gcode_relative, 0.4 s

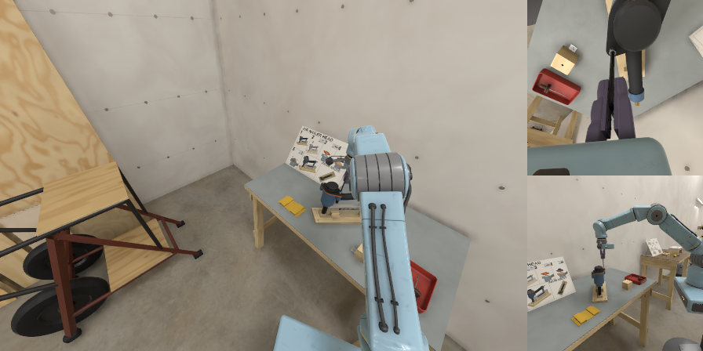R 685 77 1094, -1 0 -100, 92 40 -1, 4. Camera 21 214 1583, 73 27 -63, 34 -94 0

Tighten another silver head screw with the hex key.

G91 G1 X-5.1 Y-0.8 Z-0.1 A-0.2 B-0.6 C-48.5 S0.0
